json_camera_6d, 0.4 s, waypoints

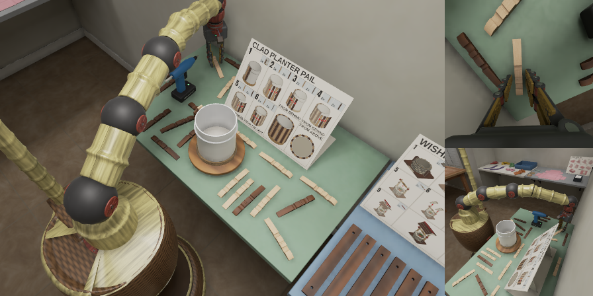R -29 -397 1429, 0 55 83, -96 25 -16, 32. Base. Camera 1001, 0 -55 -83
{"arm": {"position": [-0.029, -0.397, 1.429], "rotation": [0.296, 0.795, -0.530, -0.955, 0.246, -0.165], "gripper": 0.032}, "base": [0.000, 0.000, 0.000]}

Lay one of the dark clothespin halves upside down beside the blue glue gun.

{"arm": {"position": [-0.062, -0.442, 1.296], "rotation": [0.296, 0.795, -0.530, -0.955, 0.245, -0.165], "gripper": 0.040}, "base": [0.000, 0.000, 0.000]}
